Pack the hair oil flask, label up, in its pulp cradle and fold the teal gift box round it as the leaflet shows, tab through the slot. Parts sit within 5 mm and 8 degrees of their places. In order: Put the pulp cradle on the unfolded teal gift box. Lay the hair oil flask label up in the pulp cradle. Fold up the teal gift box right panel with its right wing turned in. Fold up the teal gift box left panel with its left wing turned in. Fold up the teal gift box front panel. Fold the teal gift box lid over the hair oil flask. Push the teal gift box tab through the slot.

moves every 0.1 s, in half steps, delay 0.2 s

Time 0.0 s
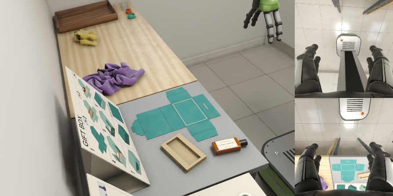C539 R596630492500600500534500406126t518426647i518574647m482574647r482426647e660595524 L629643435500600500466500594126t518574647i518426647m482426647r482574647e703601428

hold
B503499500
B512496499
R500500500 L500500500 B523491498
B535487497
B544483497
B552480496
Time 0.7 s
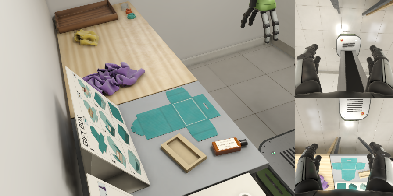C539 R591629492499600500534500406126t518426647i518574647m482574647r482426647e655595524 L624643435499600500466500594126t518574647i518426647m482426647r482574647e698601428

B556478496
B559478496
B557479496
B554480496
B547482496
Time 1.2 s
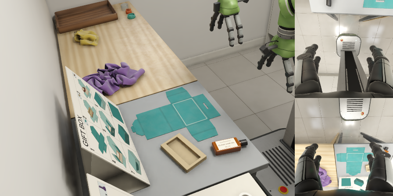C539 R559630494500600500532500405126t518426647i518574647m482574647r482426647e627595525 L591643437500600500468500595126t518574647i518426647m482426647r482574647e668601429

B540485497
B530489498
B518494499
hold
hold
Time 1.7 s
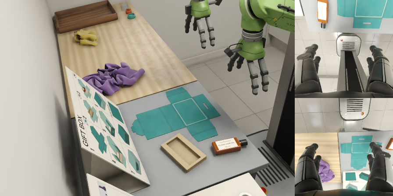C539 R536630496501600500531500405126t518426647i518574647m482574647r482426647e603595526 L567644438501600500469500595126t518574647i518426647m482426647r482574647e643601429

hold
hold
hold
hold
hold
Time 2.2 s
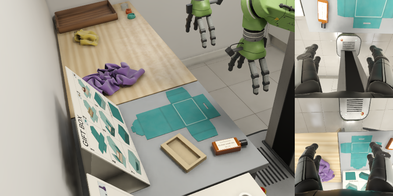C539 R537630496500600500531500405126t518426647i518574647m482574647r482426647e601595526 L569643438500600500469500595126t518574647i518426647m482426647r482574647e641601429

hold
hold
hold
R499500501500492500500t500501500i500499500m500499500r500501500 L490500493500490500500
R490504501500484500500t500507500i500494500m500494500r500506500 L473500484500480500500
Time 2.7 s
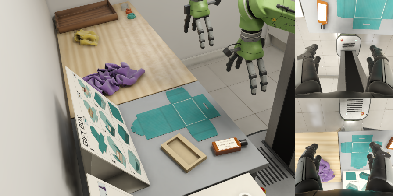C539 R536630496500600500531500405126t518426647i518574647m482574647r482426647e601595526 L567643438500600500469500595126t518574647i518426647m482426647r482574647e641601429

R483508503500476500500t500512500i500488500m500488500r500512500 L462502478500470500500
R482510504500470500500t500511500i500489500m500489500r500511500 L459502476500464500500
R480510503499466501500t500509499i500489499m500489499r500511499 L458502474499462501500
R480510503500466503500t500506500i500489500m500489500r500511500 L459500476499462501500
R482510504501468501500t500505500i500489500m500489500r500511500e483510494 L459500476499462501500e459500501
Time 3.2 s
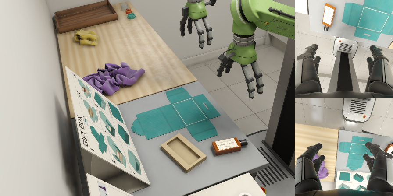C539 R533632496500600500549500413107t518438647i518562647m482562647r482438647e599595525 L559644433500600500448500585126t518574647i518426647m482426647r482574647e634602430

R480510505500468500500t500505500i500488500m500488500r500512500 L459500476499462501500e460496500
R479510504500468500500t500507500i500489500m500489500r500511500 L459500476500462500500
R477510503500468500500t500508500i500489500m500489500r500511500 L459500476501460501500
R477510503499468501500t500509500i500488500m500488500r500512500 L459500476500462503500
R479510504500468503500t500509500i500488500m500488500r500512500 L461500474499462501500
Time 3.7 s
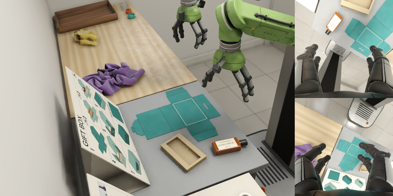C539 R527635497500600500572500431081t518448647i518545647m482545647r482455647e595597523 L548644426501600500422501562126t518574647i518426647m482426647r482574647e623603430

R479510504501468501500t500509500i500488500m500488500r500512500 L462500476499462501500
R480510505500468500500t500508500i500488500m500488500r500512500 L462500476499460501500
R479508504499466501500t500511500i500488500m500488500r500512500 L461500477499460501500
R479510504499466501500t500512500i500487500m500487500r500513500 L459500476500462500500
R479510504501468501500t500512500i500487500m500487500r500513500 L459500476500462503500
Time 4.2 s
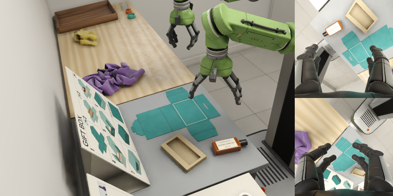C539 R520638498500600500591500458047t518463647i518526647m482526647r482474647e590597522 L536645419501600500404501527126t518574647i518426647m482426647r482574647e609604428

R479510504501468501500t500512500i500494500m500494500r500506500 L459500476500462503500
R480510503499468501500t500512500i500495500m500495500r500505500 L462500476499462501500
R479510504499468501500t500512500 L461500474500462500500
R479510504500468500500t500505498i500489496m500489496r500511496 L462500476499462501500
R479510504501468501500t500502500i500499500m500498500r500501500 L461500477499462501500
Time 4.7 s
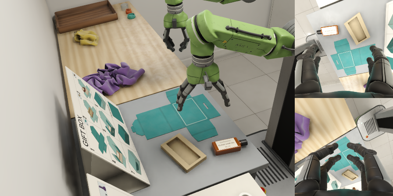C539 R514641499500600500599500484019t518481647i518515647m482515647r482485647e586597521 L526645413501600500400501496126t518574647i518426647m482426647r482574647e600605426

R479510504501468501500t500502500 L459500476499462501500
R482510504499468501500 L459500476501462501500
R483508503499468501500 L462500476500462503500
R484508504500468500500m500501500 L462500476499462501500
R486506503501472501500 L465500478499466501500
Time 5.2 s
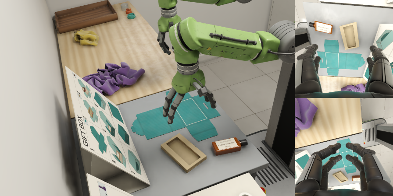C539 R508644499500600500599500513011t518486646i518513647m482512647r482487647e582596520 L515646407501600500408501462126t518574647i518426647m482426647r482574647e589604422

R489504503500478503500 L470498481500474503500
L483498489500486503500
R501500501500496500500
hold
hold
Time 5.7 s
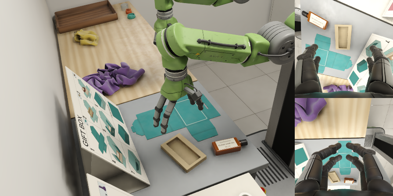C539 R505645500500600500595500532011t518487646i518513647m482513647r482487647e579596519 L507646402500600500419500441126t518574647i518426647m482426647r482574647e581602419

R503498500
L503500500
R503498500
L506500500
hold
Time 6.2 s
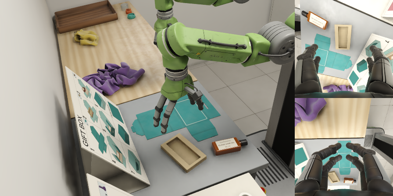C539 R505645500500600500595500532011t518487646i518513647m482513647r482487647e579596519 L508646402499600500419500442126t518574647i518426647m482426647r482574647e581602419

hold
hold
hold
R503502500 L500502500
R503512500e497510500 L500512500e494510500
R503526500e497524500 L503526500e496526499
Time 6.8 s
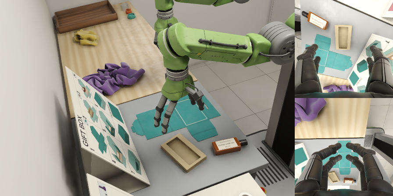C539 R505645500500600500595500532011t518487646i518513647m482513647r482487647e579596519 L508646402499600500419500442126t518574647i518426647m482426647r482574647e582602419

R501540501e497538500 L504540501e497538500
R501548501e497544500 L503548500500500500500e497542500
R503548500e497546500 L501548501e497544500
R503546500e499546499 L501546501e497546500
R501542499e497546500 L501542501e497544500
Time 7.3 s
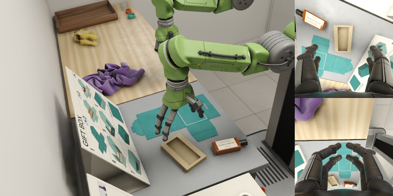C539 R505655500500600500595500532011t518487646i518513647m482513647r482487647e579603519 L508656402500600500419500442126t518574647i518426647m482426647r482574647e582609419

R503542500e497546500 L503542500e497544500
R501542501e497544500 L503542500e497544500
R501542501e497544500 L503542500e497544500
R501542499e497544500 L503542500e496542499
R503542500e497544500 L503540500e497542500
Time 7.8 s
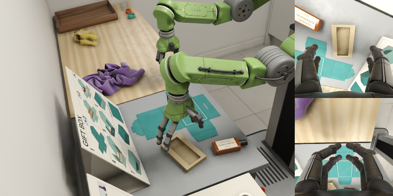C539 R505667500500600500595500532011t518487646i518513647m482513647r482487647e579615519 L508668402500600500419500442126t518574647i518426647m482426647r482574647e582621419

R503540500e497542500 L503538500e496542499
R501530501e497538500 L501530501e496538499
R503516500e497524500 L501518501e496524499
hold
hold
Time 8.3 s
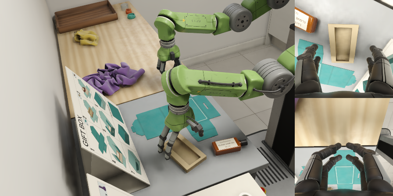C539 R505677500500600500595500532011t518487646i518513647m482513647r482487647e579626519 L508678402500600500419500442126t518574647i518426647m482426647r482574647e581632419

hold
hold
hold
L503520500
R501500501 L507540501
L508552503
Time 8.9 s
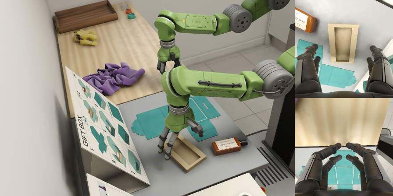C539 R505677500500600500595500532011t518487646i518513647m482513647r482487647e579627519 L508678402500600500419500442126t518574647i518426647m482426647r482574647e581633419

L508550503500500500500
L507540501
L503526500
hold
L504508501
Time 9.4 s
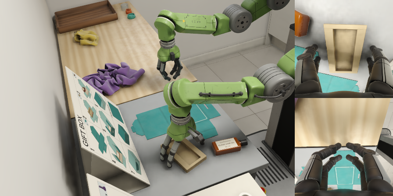C539 R505677500500600500595500532011t518487646i518513647m482513647r482487647e579627519 L509689402500600500419500442126t518574647i518426647m482426647r482574647e584638420

Lm500503501
hold
Lt500497500i500504500m500505501r500497500
L504498501t500491500i500509500m500511501r500491500
L504490501t500488500i500513500m500515501r500488500
L503488500t500489500i500512500m500514501r500488500
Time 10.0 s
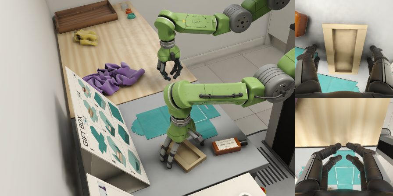C539 R506677500500600500595500532011t518487646i518513647m482513647r482487647e579627519 L509690402500600500419500442126t518573646i518427646m482425645r482573646e583638420

Lt500492500i500512500m500512500r500488500
Lt500494500i500512500m500512500r500488500
Lt500495500i500511500m500511500r500489500
Lt500495500i500505500m500505500r500495500
Lt500493500i500504500m500504500r500499500
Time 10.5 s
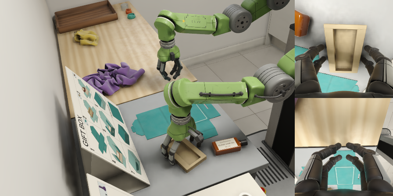C539 R505677500500600500595500532011t518487646i518513647m482513647r482487647e579627519 L509688402500600500419500442098t518558647i518445647m482444646r482556647e584638420

Lt500498500i500502500m500502500r500498500
L501494501500502500500i500509500m500509500r500490500
L501472501500504500500t500496501i500517500m500516500r500483500
L503448506500506500500t500492501i500519499m500519499r500479499
L508438528500510500500t500491501m500517500
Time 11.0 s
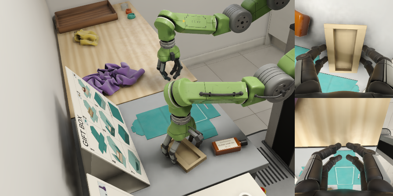C539 R505677500500600500595500532011t518487646i518513647m482513647r482487647e579627519 L509688402500600500418500442088t518554647i518450646m482449646r482552646e584638420

L515446558500512500500
L522468582500514500500
L524488599500514497500i500516499
L526498606500514497500
L526500606501512499500
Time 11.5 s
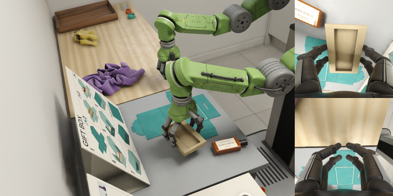C539 R505677500500600500595500532011t518487646i518513647m482513647r482487647e579627519 L511676413499600500414499450085t518553647i518452647m482451647r482552646e585635424

L527500605501512499500
L526500604500514500500
L526504601501514499500t500493501i500515500r500480500
L524510594503512500500
L518528567503510500500e511510520
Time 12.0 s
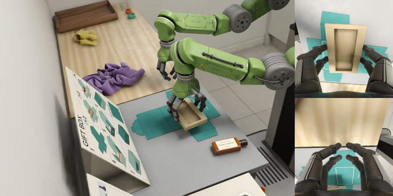C539 R505677500500600500595500532011t518487646i518513647m482513647r482487647e579627519 L518676440500600499408500460085t518553647i518452647m482451647r482552646e591637434

L510542535501510499500
L506532511
L503512500501502501500t500492500i500516499r500479499
hold
hold
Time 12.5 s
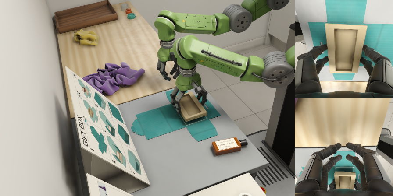C539 R505677500500600500595500532011t518487646i518513647m482513647r482487647e579627519 L521683455501600499405501469085t518553648i518452647m482452647r482552646e593639439

hold
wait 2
L500496500
hold
L501498499
hold
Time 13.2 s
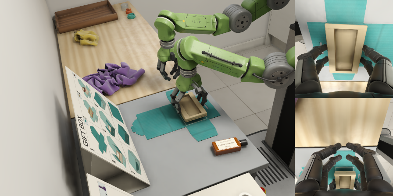C539 R505677500500600500595500532011t518487646i518513647m482513647r482487647e579627519 L521683455500600500405500469085t518553647i518452647m482451647r482552646e594640439

hold
L503512500500498500500
L504524499500496500500
L503524497
L501516499
L503510500
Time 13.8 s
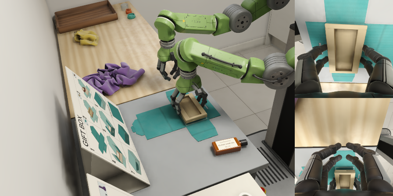C539 R505677500500600500595500532011t518487646i518513647m482513647r482487647e579627519 L521685455501600500405500468085t518553647i518452647m482451647r482552646e594641439

hold
hold
hold
hold
hold
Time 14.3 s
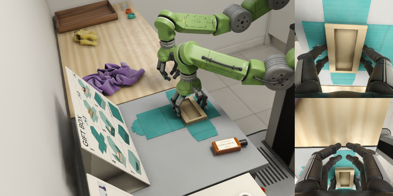C539 R505677500500600500595500532011t518487646i518513647m482513647r482487647e579627519 L521688455500600500406500467085t518553647i518452647m482451647r482552646e595642438

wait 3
Lt500496500i500508500m500508500r500490500
Lt500499500i500500501m500500501r500500501
Lt500501500i500499500m500499500r500501500
Lt500502500i500498500m500498500r500501500
Lt500502500i500498500m500498500r500502500
Lt500503500i500498500m500497500r500502500
L501500499t500504500i500492500m500493500r500506500
Lr500504500
Lt500501500r500502500
hold
L503490500500506500500
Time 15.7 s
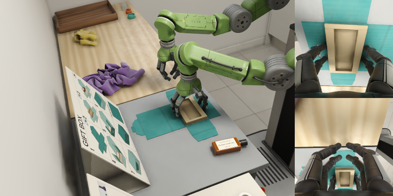C539 R505677500500600500595500532011t518487646i518513647m482513647r482487647e579627519 L521688455500600500406500467100t518559647i518443647m482443647r482559647e595642438

L503476500500518500500t500500499
L503460500500532500500
L503446497500544500500
L509446486500550500500
L517456469500552500500
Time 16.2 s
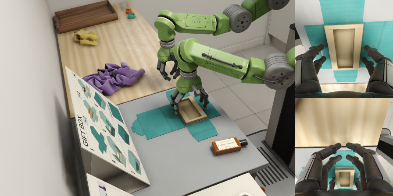C539 R505677500500600500595500532011t518487646i518513647m482513647r482487647e579627519 L521684455500600500402500479101t518559647i518442647m482442647r482559647e594640438

L526474452500552500500
L529490441500552500500
L533502437500552500500
L533504434499552499500
L532504435499552499500
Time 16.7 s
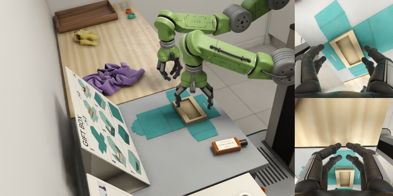C539 R505677500500600500595500532011t518487646i518513647m482513647r482487647e579627519 L526675446500600500403500525101t518559646i518442647m482442647r482559647e599635435

L533504437499552499500
L535506435499552499500
L533504434500552500500
L532504435500552500500
L533504437499552499500
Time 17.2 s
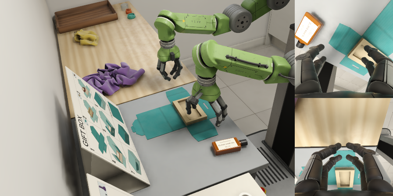C539 R505677500500600500595500532011t518487646i518513647m482513647r482487647e579627519 L534676429500600500425500566101t518559646i518442647m482442647r482559647e609633430

L533504437497552500500
L533504437499552501500
L532504438500548500500
L529504444499540499500
L522502459499526499500
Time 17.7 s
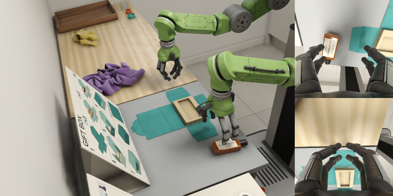C539 R505677500500600500595500532011t518487646i518513647m482513647r482487647e579627519 L542677412500600500464500593101t518559646i518442647m482442647r482559647e616631428

L512500480
hold
hold
L501498501499500501500
hold
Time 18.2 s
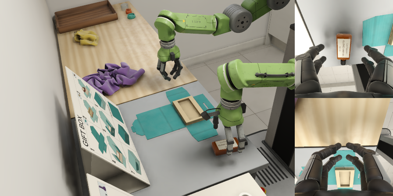C539 R505677500500600500595500532011t518487646i518513647m482513647r482487647e579627519 L547678403500600500483500599101t518559646i518442647m482442647r482559647e618630427

hold
L501500501
L503512500t500494500i500504499m500504499r500494500
L503534497t500488500i500510499m500510499r500489500
L504542496t500488500i500511500m500511500r500488500
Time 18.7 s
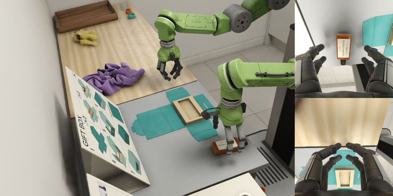C539 R505677500500600500595500532011t518487646i518513647m482513647r482487647e579627519 L547678404500600500483500599101t518559646i518442647m482442647r482559647e619630427

L503536497t500499501i500503501m500503501r500496501
L501520499t500497501i500508501m500508501r500492501
L503508500t500503500i500503500m500502500r500498500
L501500501500502500500t500499499
hold
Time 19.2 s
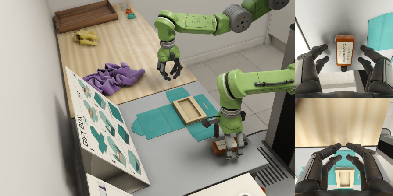C539 R505677500500600500595500532011t518487646i518513647m482513647r482487647e579627519 L547686403500600500483500599079t518549647i518453647m482454647r482546647e620634427

L500498500500500500500t500495500i500507499m500507499r500493499
Lt500498501i500499500m500500499r500501500
L503500500t500493500i500504500m500504500r500496500
L503500503500502500500t500489500i500507500m500507500r500493500
Lt500489500i500512500m500512501r500488500
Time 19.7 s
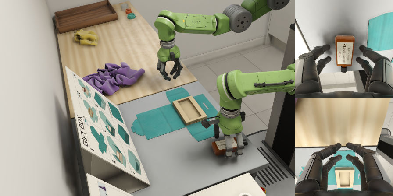C539 R505677500500600500595500532011t518487646i518513647m482513647r482487647e579627519 L547686403500600500484500599072t518546647i518458646m482458646r482542646e619633427

Lt500488500i500512500m500512500r500488500
Lt500499500i500502500m500502500r500498500
Lt500494499i500508499m500507499r500492499
Lt500488497i500516496m500516496r500484496
Lt500482495i500524493m500524493r500476493
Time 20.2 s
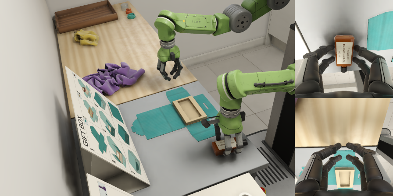C539 R505677500500600500595500532011t518487646i518513647m482513647r482487647e579627519 L547686403500600500485500599048t518532647i518468647m482468647r482532647e619633427

Lt500485496m500521494
hold
L503488500500494500500
L503472500500482500500
L500456503499468501500
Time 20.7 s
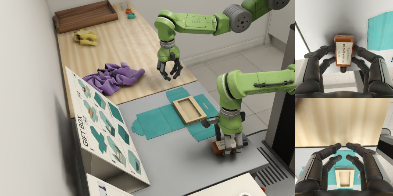C539 R505677500500600500595500532011t518487646i518513647m482513647r482487647e579627519 L547686403501600500484500599041t518529646i518472646m482471646r482529646e619634427

L499446507500456500500
L491450520500450500500
L481464541500448500500
L474480556500448500500
L470490563500448500500
